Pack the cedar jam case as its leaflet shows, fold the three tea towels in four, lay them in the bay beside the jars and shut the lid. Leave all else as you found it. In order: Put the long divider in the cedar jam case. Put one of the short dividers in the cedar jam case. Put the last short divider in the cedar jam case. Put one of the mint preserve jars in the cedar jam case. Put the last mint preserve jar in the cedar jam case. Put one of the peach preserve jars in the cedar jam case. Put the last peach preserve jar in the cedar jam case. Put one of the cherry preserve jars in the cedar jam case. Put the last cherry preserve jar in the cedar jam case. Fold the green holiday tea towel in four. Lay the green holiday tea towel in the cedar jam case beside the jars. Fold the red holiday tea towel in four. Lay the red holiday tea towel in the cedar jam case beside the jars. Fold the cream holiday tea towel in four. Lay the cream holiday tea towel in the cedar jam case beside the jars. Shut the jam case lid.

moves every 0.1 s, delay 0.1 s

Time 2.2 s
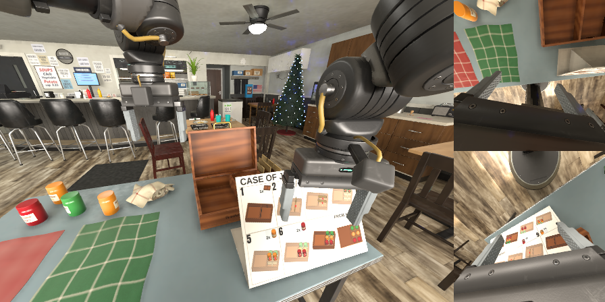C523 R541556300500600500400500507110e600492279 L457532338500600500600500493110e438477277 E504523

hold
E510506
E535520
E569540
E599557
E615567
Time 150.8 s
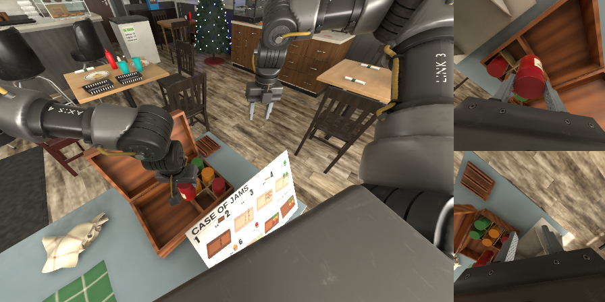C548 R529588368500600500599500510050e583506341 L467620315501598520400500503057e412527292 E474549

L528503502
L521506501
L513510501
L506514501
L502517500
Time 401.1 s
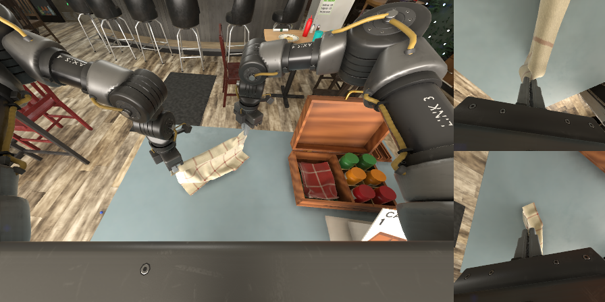C554 R519617356500600500560500420003e571526328 L453617312494600496561500420003e403521319 E500554

R510476488e511473491 L512477483
R509476489e510475491 L510477484
R509476490 L509478484
R509476490 L509478485499500501500
R508477491 L508479486
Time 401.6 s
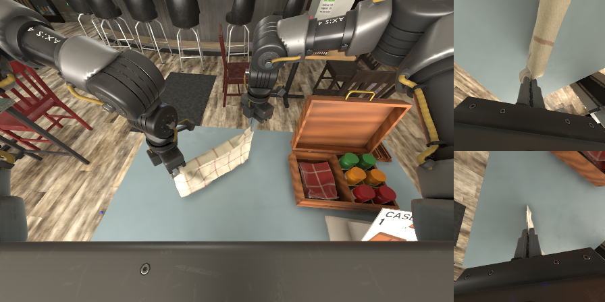C554 R524604350500600500560500420003e577515324 L459605303493600496561500421003e409510317 E500554

R507479493e507480490 L508480488
R506482493e503478489 L506484490499500500500
R504486495e502482491 L504488493
R502492497 L503493495499500500500
R501497499 L502497498
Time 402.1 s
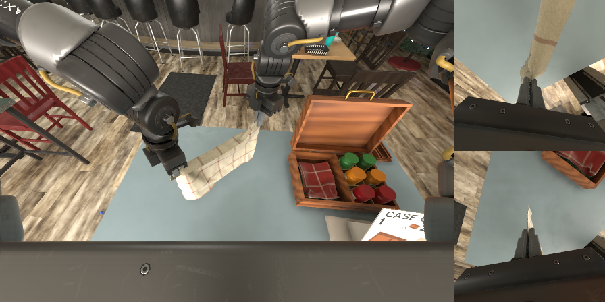C554 R527595347500600500560500420003e579506320 L462597298493600495561500421003e412503314 E500554

L501499500
hold
hold
hold
hold
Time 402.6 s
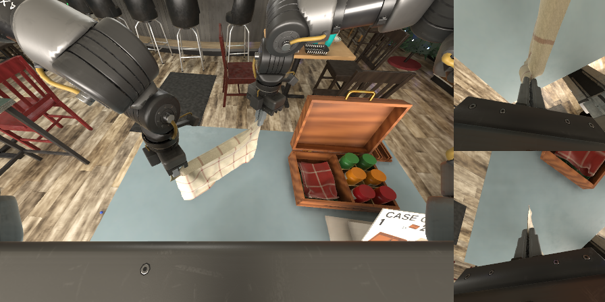C554 R527595347500600500560500420003e579506319 L462596298492600494561500421003e412503314 E500554

hold
hold
hold
hold
hold
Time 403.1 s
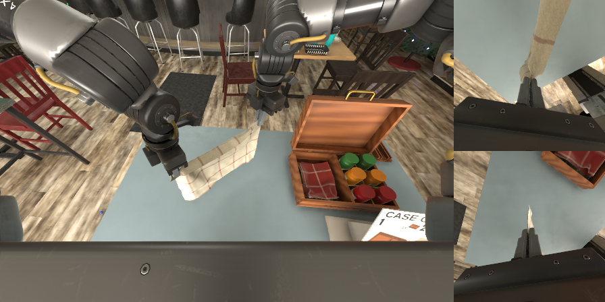C554 R527595347500600500560500420003e579506319 L462596298492600494561500421003e412503314 E500554

hold
hold
hold
hold
R499502501 L499502501
R498504503 L497505503
